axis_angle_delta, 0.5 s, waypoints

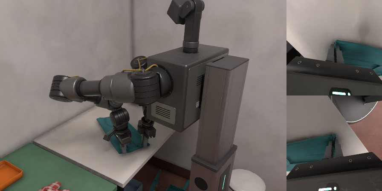R 251 47 17, 10 7 -99, -93 35 -7, 7. L 293 159 17, 3 -13 -99, 93 -35 8, 4. Base. Camera -437 852 764, 60 -69 -40, -75 -66 1

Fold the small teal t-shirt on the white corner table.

right position: 0.3 -0.1 2.3; rotation: 0.92 -0.02 0.39 0.1; gripper: 0.6
left position: 0.2 0.0 2.3; rotation: 0.87 0.49 0.11 0.5; gripper: 0.0
base: 0.0 0.0 0.0
